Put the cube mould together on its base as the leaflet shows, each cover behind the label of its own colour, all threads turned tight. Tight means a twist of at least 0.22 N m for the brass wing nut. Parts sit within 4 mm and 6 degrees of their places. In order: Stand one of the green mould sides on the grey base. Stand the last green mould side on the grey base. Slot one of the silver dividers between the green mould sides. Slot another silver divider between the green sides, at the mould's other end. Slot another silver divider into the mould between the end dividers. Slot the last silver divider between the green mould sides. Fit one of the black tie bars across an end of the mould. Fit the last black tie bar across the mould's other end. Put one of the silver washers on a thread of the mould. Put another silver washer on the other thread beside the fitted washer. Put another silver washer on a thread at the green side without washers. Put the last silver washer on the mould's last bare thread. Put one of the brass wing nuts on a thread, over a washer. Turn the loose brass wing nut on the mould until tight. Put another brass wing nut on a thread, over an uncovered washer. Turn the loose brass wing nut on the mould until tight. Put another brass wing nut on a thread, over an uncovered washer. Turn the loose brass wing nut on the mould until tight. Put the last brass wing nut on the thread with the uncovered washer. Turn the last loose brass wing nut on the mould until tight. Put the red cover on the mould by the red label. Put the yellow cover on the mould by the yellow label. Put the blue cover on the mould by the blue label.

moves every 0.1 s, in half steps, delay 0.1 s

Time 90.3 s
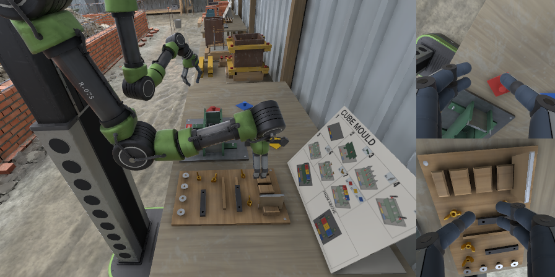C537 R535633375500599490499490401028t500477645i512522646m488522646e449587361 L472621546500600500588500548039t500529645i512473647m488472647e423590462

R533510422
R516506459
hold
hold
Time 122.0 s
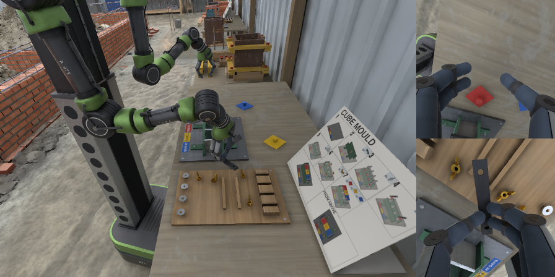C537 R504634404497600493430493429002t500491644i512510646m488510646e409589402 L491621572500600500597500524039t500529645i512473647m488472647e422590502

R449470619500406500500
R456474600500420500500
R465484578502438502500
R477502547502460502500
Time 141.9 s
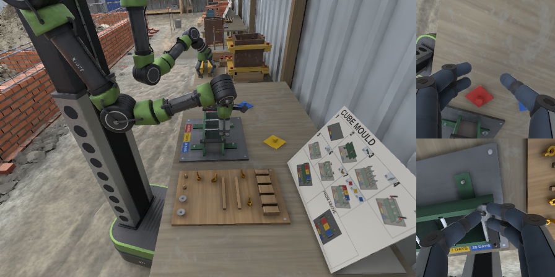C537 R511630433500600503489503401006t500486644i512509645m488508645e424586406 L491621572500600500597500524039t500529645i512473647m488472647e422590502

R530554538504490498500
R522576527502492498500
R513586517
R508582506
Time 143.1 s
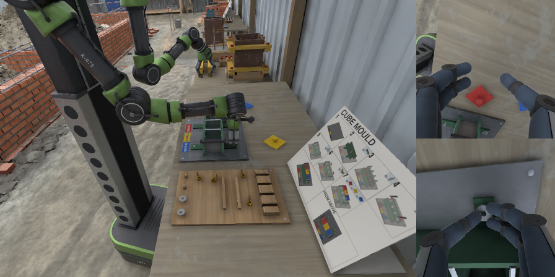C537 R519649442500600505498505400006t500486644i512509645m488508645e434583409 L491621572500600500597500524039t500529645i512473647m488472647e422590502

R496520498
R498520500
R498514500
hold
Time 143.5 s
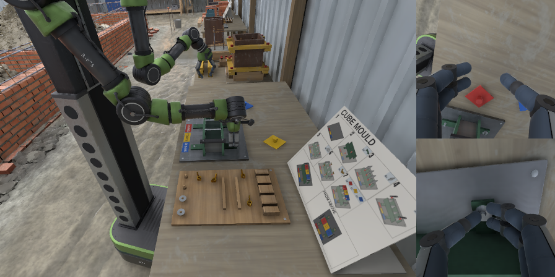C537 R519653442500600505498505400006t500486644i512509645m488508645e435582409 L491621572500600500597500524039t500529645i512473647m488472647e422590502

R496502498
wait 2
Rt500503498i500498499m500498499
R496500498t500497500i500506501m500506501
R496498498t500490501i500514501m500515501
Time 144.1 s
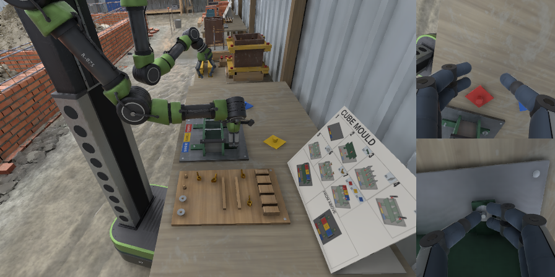C537 R519653442500600505498505400006t500486644i512509645m488508645e435582409 L491621572500600500597500524039t500529645i512473647m488472647e422590502

R496490498t500487502i500516501m500518501
R496458498i500515501m500518501
R496418496
R493386490500504500500t500498500i500503500m500504500
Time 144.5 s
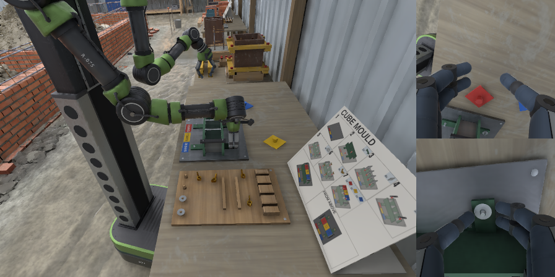C537 R519651442500600505498505400032t500475645i512524646m488523646e434583409 L491621572500600500597500524039t500529645i512473647m488472647e422590502

R483376481500506500500m500499500
R474394468498510500500i500499500
R468418458498512500500
R461450448498516502500
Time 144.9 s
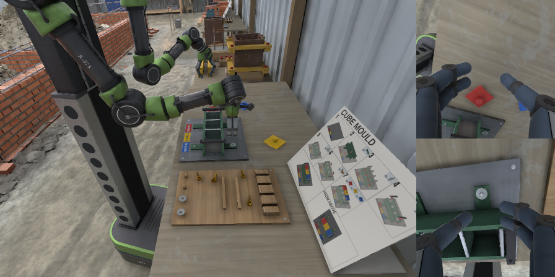C537 R516629438501600504493504400037t500473645i512527646m488527646e429585407 L491621572500600500597500524039t500529645i512473647m488472647e422590502

R454476437498520502500
R441504420498524502500
R429524406498530502500
R418538391496534502500
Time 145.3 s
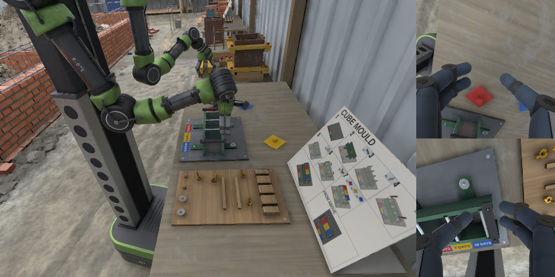C537 R508626426501600503481503402036t500473645i512526646m488526646e417588404 L491621572500600500597500524039t500529645i512473647m488472647e422590502

R415544385496536502500
R413546383494536502500
R413546383496538502500
R413544383496538502500
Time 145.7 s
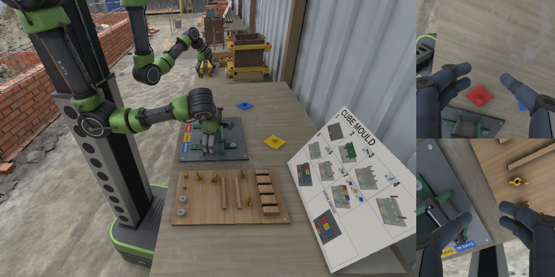C537 R495632408500600501462501408036t500473645i512526646m488526646e404590403 L491621572500600500597500524039t500529645i512473647m488472647e422590502

R413544381496538502500
R413546383494538504500
R415544385494536504500
R426538399494532502500
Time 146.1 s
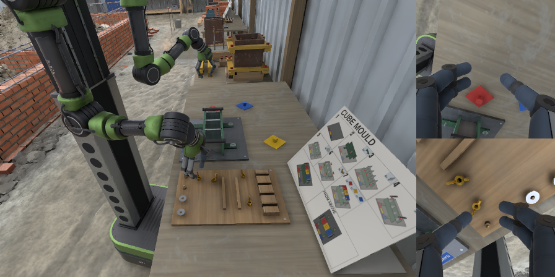C537 R478642384499600499439499421036t500473645i512526646m488526646e389590408 L491621572500600500597500524039t500529645i512473647m488472647e422590503

R439532418496526502500
R463520450
hold
hold
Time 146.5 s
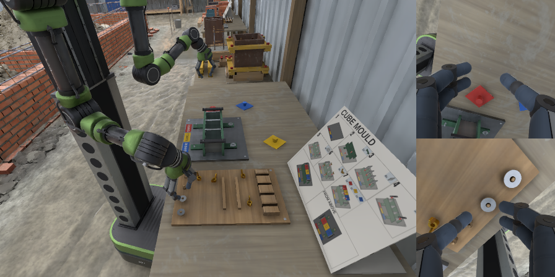C537 R469647371498600498428497430036t500473645i512526646m488526646e387589411 L491621572500600500597500524039t500529645i512473647m488472647e422590503

hold
hold
hold
R498514500t500503500i500497500m500497500
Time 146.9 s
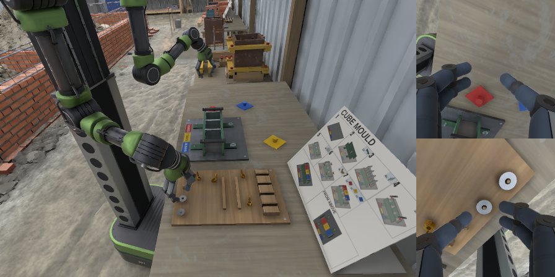C537 R468647371498600498428497431036t500473645i512526646m488526646e388589411 L491621572500600500597500524039t500529645i512473647m488472647e422590503

R498528500t500506498i500496499m500496499
R498534500t500502500i500498500m500498500
R498528500t500507498i500495499m500495499
Rt500498501i500501501m500501501
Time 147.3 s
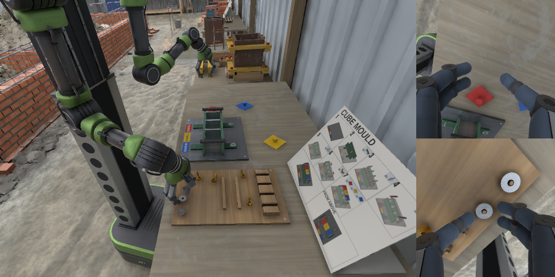C537 R468652371498600498428497430029t500477645i512523646m488523646e388589411 L491621572500600500597500524039t500529645i512473647m488472647e422590503

R498506500500502500500t500505499i500496499m500495499
Rt500497502i500502501m500502501
Rt500498501
Ri500502501
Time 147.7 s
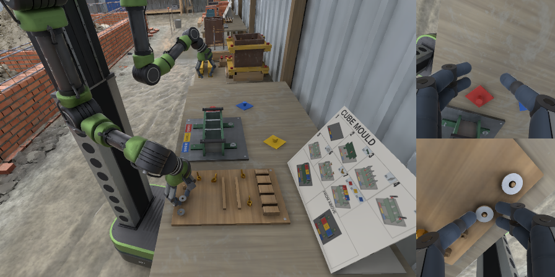C537 R468653371497600498428496431030t500476646i512523647m488523647e388589411 L491621572500600500597500524039t500529645i512473647m488472647e422590503

Rt500504500i500496500m500496500
Ri500495500m500495500
Rt500505500i500495500m500495500
Rt500505500i500495500m500495500
Rt500501500i500495500m500495500
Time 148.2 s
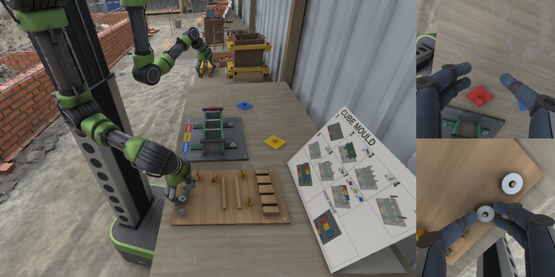C537 R468653371498600498428497431020t500481646i512518647m488518647e388589411 L491621572500600500597500524039t500529645i512473647m488472647e422590503

Rt500499500i500495500m500495500
Rt500499500i500495500m500495500
Ri500495500m500495500
Ri500495500m500499500
Rt500502499i500499499m500499499
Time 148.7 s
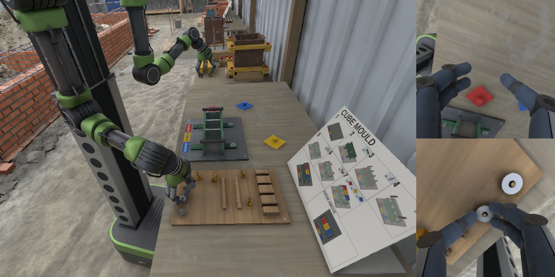C537 R468653371498600498428497431015t500480646i512512647m488513647e388589411 L491621572500600500597500524039t500529645i512473647m488472647e422590503

Rt500505498i500498498m500497498
Rt500507497i500497498m500495498
Rt500506498
hold
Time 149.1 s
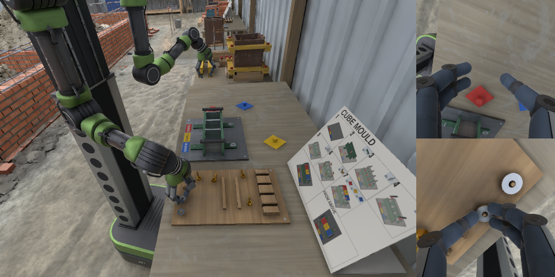C537 R468653371498600498428497431009t500485644i512511646m488510646e388589411 L491621572500600500597500524039t500529645i512473647m488472647e422590503

Rt500503500i500497499m500497499
Rt500503499i500497499m500497499
Rt500504499i500496499m500496499
hold
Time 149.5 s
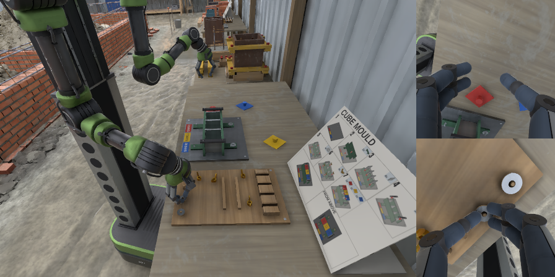C537 R468652371498600498428497431007t500486644i512510646m488510646e388589411 L491621572500600500597500524039t500529645i512473647m488472647e422590503

R498500500
R498494500
R498482500
R498464500m500496498
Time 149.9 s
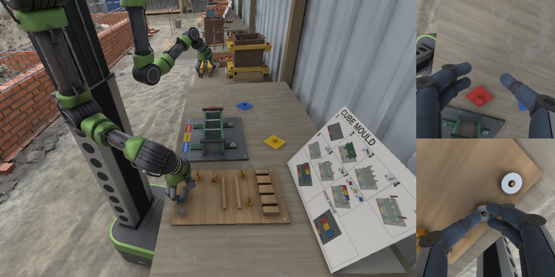C537 R468652371498600498428497431007t500485644i512510646m488509646e388589411 L491621572500600500597500524039t500529645i512473647m488472647e422590503

R498452500
R498460500
hold
hold
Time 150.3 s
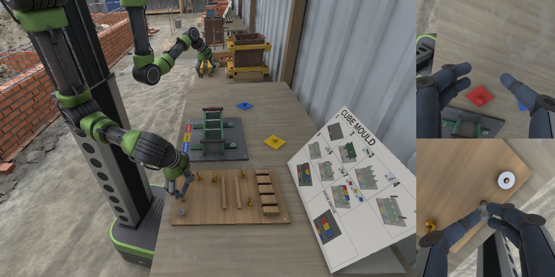C537 R468645371498600497428497431007t500485644i512510646m488509646e387589411 L491621572500600500597500524039t500529645i512473647m488472647e422590503

hold
R502500532502490500500
R506500566502478498500
R508500601502468498500
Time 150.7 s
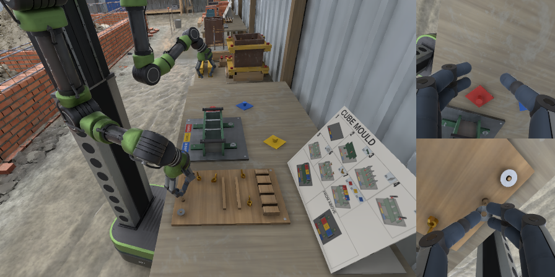C537 R469645375498600498431497427007t500485644i512510646m488509646e386589411 L491621571500600500597500524039t500529645i512473647m488472647e422590503

R509500619502462496500
R510500629504460496500
R512502631506460496500
R512502631506460498500
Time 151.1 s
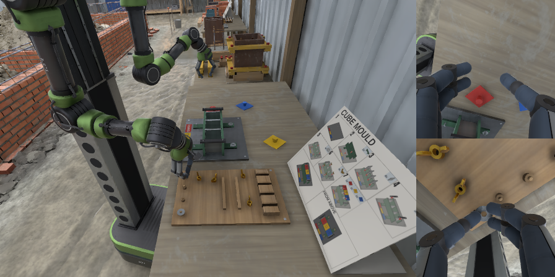C537 R471645398500600499451499413007t500485644i512510646m488509646e380588409 L491621572500600500597500524039t500529645i512473647m488472647e422590503

R512502631506458498500
R512502631506458498500
R512502631506458498500
R510500629506460498500
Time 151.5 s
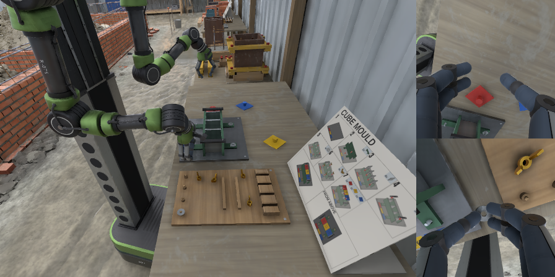C537 R473646421500600501475501403007t500485644i512510646m488509646e382589403 L491621572500600500597500524039t500529645i512473647m488472647e422590503

R511500623506462498500
R508502601506468498500
R508506575506476498500
R503514544504486500500
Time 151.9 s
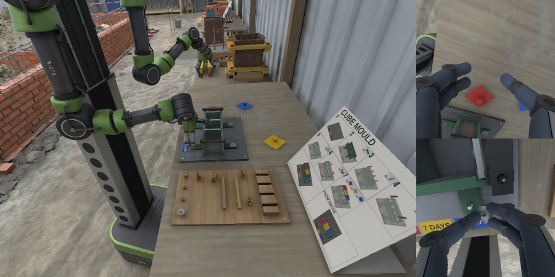C537 R475646439500600503493503400007t500485644i512510646m488509646e388590402 L491621572500600500597500524039t500529645i512473647m488472647e422590503

R501522522
R500518508502498500500
hold
hold
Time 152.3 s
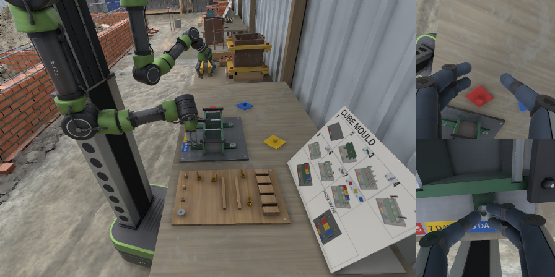C537 R475649443500600505498505400007t500485644i512510646m488509646e391590402 L491621572500600500597500524039t500529645i512473647m488472647e422590503

hold
R498508500
R498516500
R498522500
R498522500
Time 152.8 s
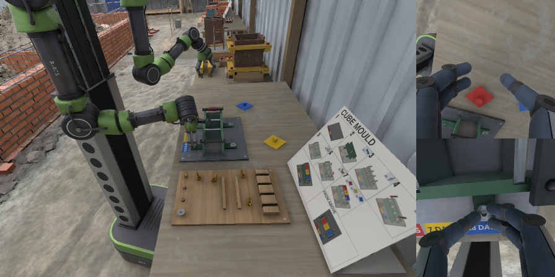C537 R475651443500600505498505400007t500485644i512510646m488509645e391590402 L491621572500600500597500524039t500529645i512473647m488472647e422590503

hold
hold
hold
Rt500503499i500498499m500498499
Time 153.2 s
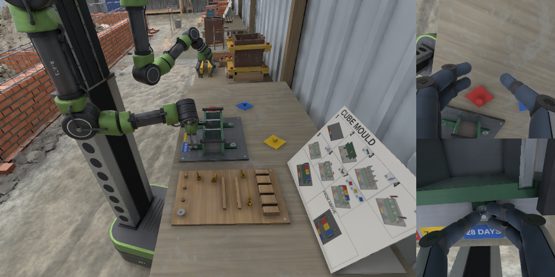C537 R475653443500600505498505400007t500485644i512510646m488509645e392590402 L491621572500600500597500524039t500529645i512473647m488472647e422590503

R498502500t500497500i500505500m500506500
R498500500t500490501i500514501m500514501
R498496498t500488501i500516501m500517501
R496480496t500488501i500516501m500514501
R497466490500502500500t500494501i500512501m500510501
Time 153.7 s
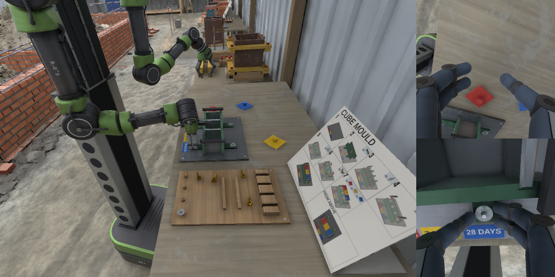C537 R475652443500600505498505400032t500474645i512523646m488523646e392590402 L491621572500600500597500524039t500529645i512473647m488472647e422590503

R496460470500510500500t500498500i500504500m500503500
R493468446498520500500
R489480413496532500500t500501500i500498500m500499500
R486488389496540500500
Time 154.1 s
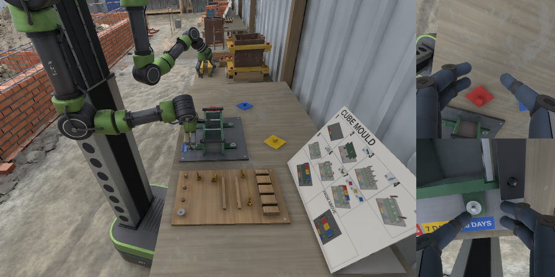C537 R475647437500600505490505401038t500472645i512528646m488527646e389590402 L491621572500600500597500524039t500529645i512473647m488472647e422590503

R485496373496544500500
R486500367496546502500
R486502367496546502500
R486502367494546502500
